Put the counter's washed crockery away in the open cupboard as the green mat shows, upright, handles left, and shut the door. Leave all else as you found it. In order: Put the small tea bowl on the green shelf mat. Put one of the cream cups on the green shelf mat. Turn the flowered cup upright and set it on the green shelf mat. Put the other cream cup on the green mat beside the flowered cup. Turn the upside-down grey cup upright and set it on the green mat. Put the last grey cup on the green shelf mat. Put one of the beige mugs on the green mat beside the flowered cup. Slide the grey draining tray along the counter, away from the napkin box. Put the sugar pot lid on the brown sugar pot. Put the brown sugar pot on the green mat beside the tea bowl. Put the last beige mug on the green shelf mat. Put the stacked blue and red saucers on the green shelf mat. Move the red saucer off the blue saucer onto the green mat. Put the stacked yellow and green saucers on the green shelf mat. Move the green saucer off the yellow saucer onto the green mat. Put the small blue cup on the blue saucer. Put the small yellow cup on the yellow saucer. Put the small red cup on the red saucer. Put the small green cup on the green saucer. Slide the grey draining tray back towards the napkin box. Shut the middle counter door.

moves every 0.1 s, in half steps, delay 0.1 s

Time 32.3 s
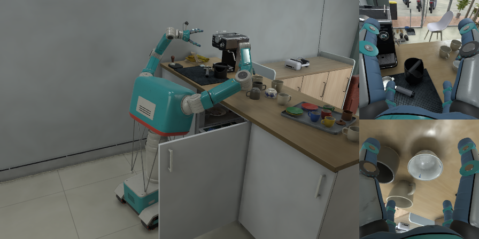C526 R619668771517597517461491592126t500427623i572500623m500572623r428500623e601652699 L539615830597514518522424439126t500573623i573500623m500427623r427500623e458660862

hold
hold
R500506506497498503500t500505500i495500500m500495500r505500500 B500500500
R499516513496498504500t500512500i488500500m500488500r512500500e497500517
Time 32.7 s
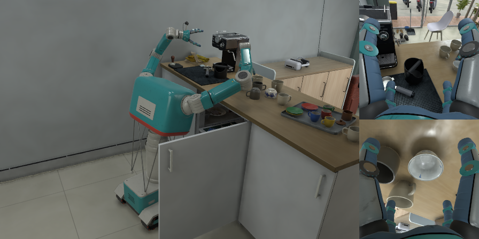C526 R619668771517597517461491592126t500427623i572500623m500572623r428500623e600652700 L539615830597514518522424439126t500573623i573500623m500427623r427500623e458660862

R498526520492496506500e493500521
R502532524490496507500t500510499i490500499m500490499r510500499e492502528
R500536523490496510500t500507500i496500500m500496500r504500500
R500534517492496509500t500506500i496500500m500496500r504500500
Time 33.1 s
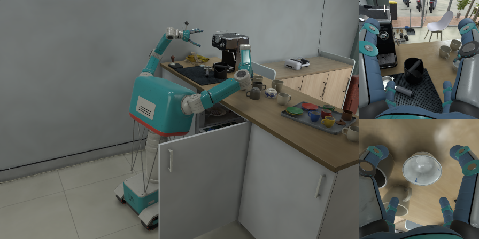C526 R619674775512599512459494591107t500440623i560500623m500560623r440500623e599652704 L539615830597514518522424439126t500573623i573500623m500427623r427500623e458660862

R500532511492498509500t500501500i498500500m500498500r502500500
R500532506490498507500t500504501i482500500m500482500r518500500
R499530501490500507500t500498500i498500500m500498500r502500500
R500528500493500507500t500503500i494500500m500494500r506500500
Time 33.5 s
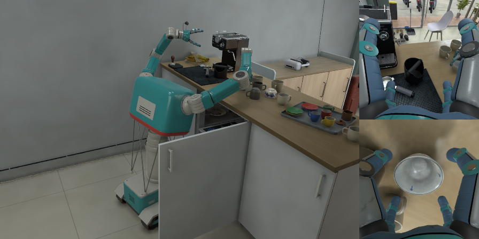C526 R619682778505600505457497590097t500444623i555500623m500555623r445500623e599655710 L539615830597514518522424439126t500573623i573500623m500427623r427500623e458660862

R500520500494500506500t500501499i505500499m500505499r495500499
R499514499496500504500
R499506499497500503500i504500500r496500500
Ri502500500m500502500r498500500
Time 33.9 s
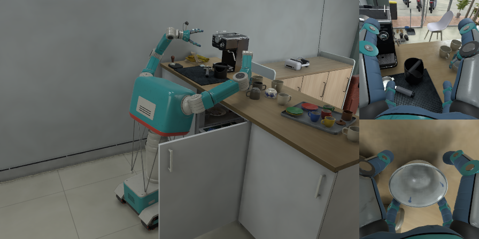C526 R619687778500600500458500591092t500446623i552500623m500552623r448500623e599658712 L539615830597514518522424439126t500573623i573500623m500427623r427500623e458660862

hold
hold
Rt500506500i496500500m500495500r504500500
Ri495500500r505500500
Ri495500500m500495500r505500500
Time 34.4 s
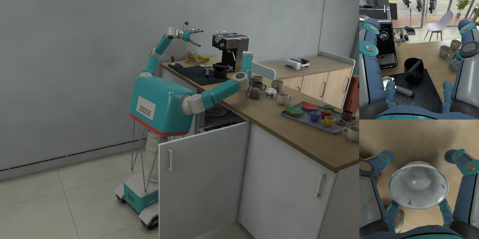C526 R619687778500600500458500591093t500447623i553500623m500553623r446500623e599658712 L539615830597514518522424439126t500573623i573500623m500427623r427500623e458660862

Ri495500500m500495500r505500500
R499498499i495500500m500495500r505500500
Ri495500500m500495500r505500500
Rt500502500i495500500m500495500r505500500
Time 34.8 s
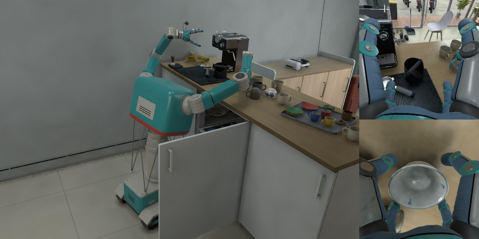C526 R619687778500600500457500591081t500452623i548500623m500547623r452500623e599658712 L539615830597514518522424439126t500573623i573500623m500427623r427500623e458660862

Rt500503500i495500500m500495500r505500500
Rt500505500i495500500m500495500r505500500
Rt500505500i495500500m500495500r505500500
Rt500505500i495500500m500495500r505500500
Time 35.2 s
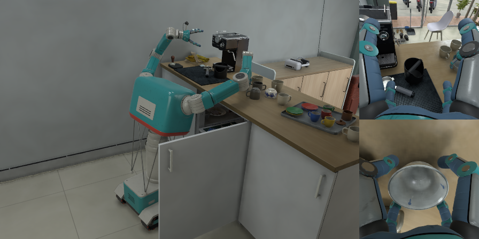C526 R619688778500600500458500591073t500455623i542500623m500542623r458500623e599658712 L539615830597514518522424439126t500573623i573500623m500427623r427500623e458660862

Rt500505500i495500500m500495500r505500500
Rt500505500i495500500m500495500r505500500
Rt500505500i495500500m500495500r505500500
Rt500505500i495500500m500495500r505500500
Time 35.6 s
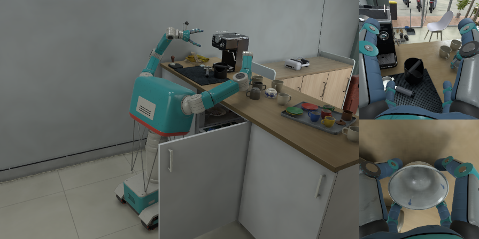C526 R619688778500600500458500591062t500461623i537500623m500537623r463500623e599658712 L539615830597514518522424439126t500573623i573500623m500427623r427500623e458660862

Rt500499500i499500500m500495500r501500500
Rt500500501m500499500
Rt500506499i491500498m500492498r509500498
Rt500513497i483500495m500486495r517500495
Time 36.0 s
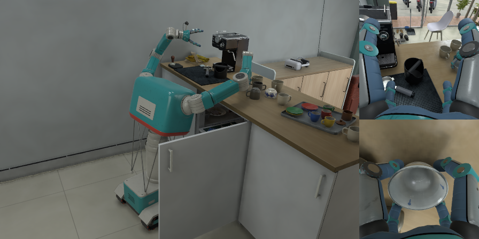C526 R619688778500600500458500591058t500462623i536500623m500533623r464500623e600658712 L539615830597514518522424439126t500573623i573500623m500427623r427500623e458660862

Rt500516495i478500493m500480493r522500493
hold
hold
R499486499501500499500
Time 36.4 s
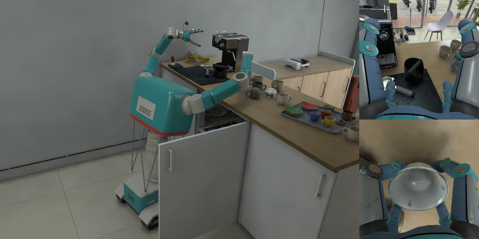C526 R619688778500600500458500591053t500465623i534500623m500532623r466500623e600658712 L539615830597514518522424439126t500573623i573500623m500427623r427500623e458660862

R499474499504500496500e494478494
R497458497508500491500e493466485
R496446496514500488500e495466476
R493438493518500484500e498468465
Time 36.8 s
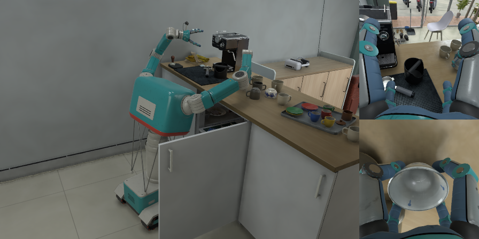C526 R619682778504600504457498590053t500465622i534500623m500532623r466500623e598653709 L539615830597514518522424439126t500573623i573500623m500427623r427500623e458659862

R487432487522500480500
R480434478524500478500
R474440469522500480500
R471452469518500484500
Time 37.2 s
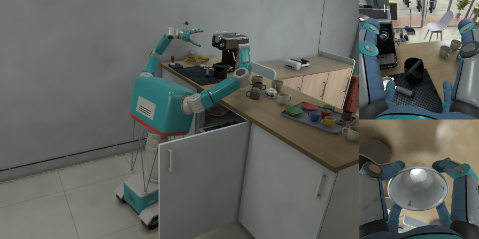C526 R617670776517597518457491590053t500465622i534500623m500532623r466500623e599648701 L539615830597514518522424439126t500573623i573500623m500427623r427500623e458660862

R474466472514500488500
R484480482
R493492493501500499500
hold
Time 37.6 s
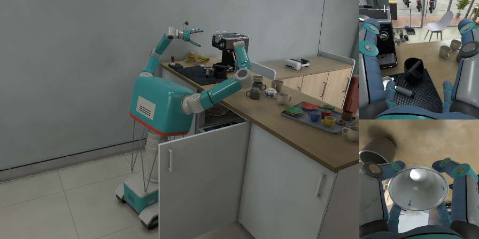C526 R613663770525593528456485588053t500465622i534500623m500532623r466500623e599646691 L539615830597514518522424439126t500573623i573500623m500427623r427500623e458660862

hold
hold
R499496499 B495500501
B485500502
